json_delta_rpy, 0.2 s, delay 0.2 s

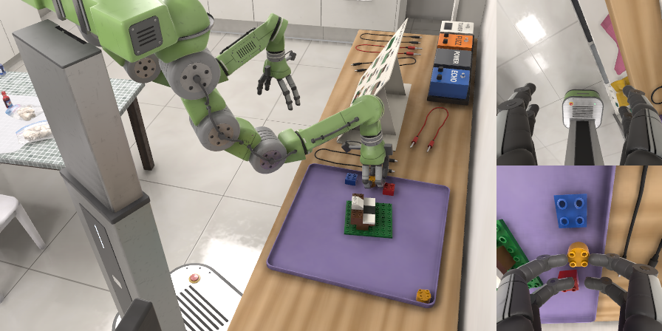R 533 -406 21, 8 -16 -98, 90 43 0, 26, tips 18 -22 131, 18 20 130, -18 15 129, -18 -15 129. L 580 51 107, 0 0 -100, 0 -100 0, 126, tips 18 74 147, 18 -74 147, -18 -74 147, -18 74 147. Base. Camera -465 -1054 1068, 48 60 -64, 73 -67 -9

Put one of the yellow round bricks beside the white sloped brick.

{"right": {"position": {"x": -1.1, "y": -0.9, "z": 5.8}, "rotation": {"roll": -0.4, "pitch": 0.3, "yaw": -0.5}, "grip": 0.09}}
